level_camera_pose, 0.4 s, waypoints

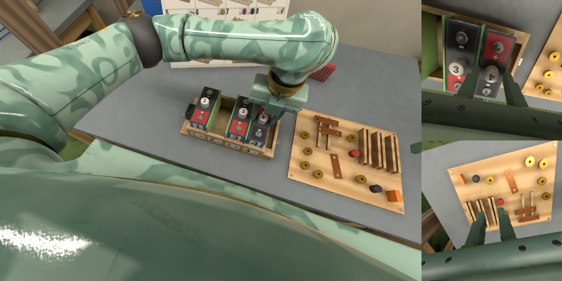R 450 326 113, 0 100 0, -95 0 31, 22. L 144 391 230, 0 100 -2, 95 0 -31, 42. Base. Head 19 68. Camera 498, 0 92 38, 100 0 0
R612582278500600500405500531022 L536598308500600498595500469042 B500500500 E500500

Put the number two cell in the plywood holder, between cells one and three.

R613582278500600500405500532021 L536589308501600500595499469042
